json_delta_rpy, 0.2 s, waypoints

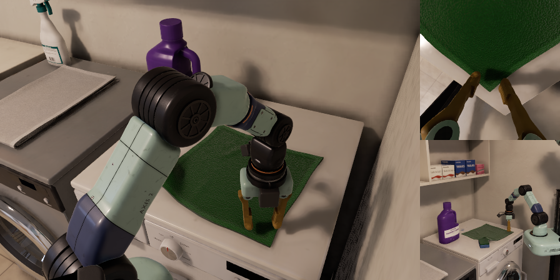R 187 -288 37, 0 0 -100, -28 -96 0, 38. Camera -193 -84 567, 76 -21 -61, -30 -95 -4

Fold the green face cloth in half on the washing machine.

{"arm": {"position": {"x": -0.6, "y": -1.1, "z": -13.5}, "rotation": {"roll": 0.1, "pitch": 0.0, "yaw": 0.0}}}
